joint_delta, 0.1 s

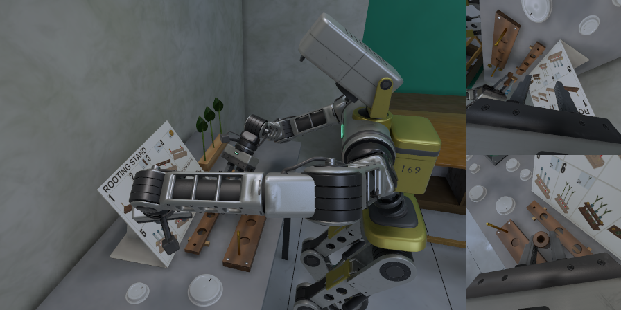R joints 61 4 -60 102 -132 83 22, 437 135 149, 34 54 -77, 84 -54 0, 24. L joints -31 121 20 74 -26 74 -78, 480 400 244, 22 -53 -82, 92 38 0, 48. Torso joints 354. Base. Camera 171 854 722, 27 -81 -52, -96 -29 -4

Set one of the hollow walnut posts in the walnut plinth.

R520434482445536474444476 B500500500
